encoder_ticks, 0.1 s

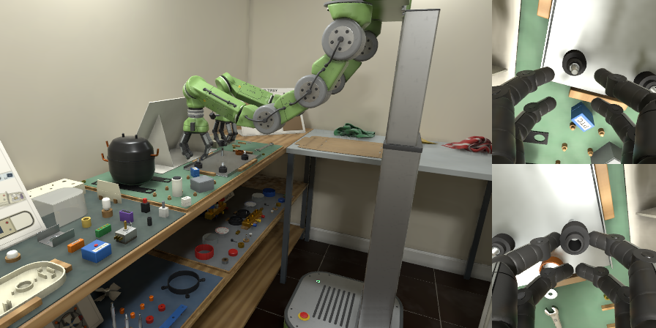R joints -17 37 7 67 124 143 156, 599 -35 899, 0 0 -100, 97 -26 0, 24, tips 18 -19 147, 18 21 146, -18 9 143, -18 -9 143. L joints 0 28 14 70 121 147 135, 599 201 893, 0 0 -100, -97 -26 0, 40, tips 18 28 147, 18 -28 147, -18 -28 147, -18 28 147. Torso joints 725. Base. Camera -93 1272 1248, 39 -87 -29, -91 -42 2
1849,2463,2125,2815,3458,3673,3828,24,18,-19,147,18,21,146,-18,9,143,-18,-9,143,2051,2369,2212,2842,3421,3719,3588,40,18,28,147,18,-28,147,-18,-28,147,-18,28,147,725,0,0,2048

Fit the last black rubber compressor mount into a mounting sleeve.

1844,2451,2114,2833,3476,3635,3863,10,18,-10,144,18,8,142,-18,9,143,-18,-8,143,2051,2369,2212,2842,3421,3719,3588,40,18,28,147,18,-28,147,-18,-27,146,-18,28,147,725,0,0,2048
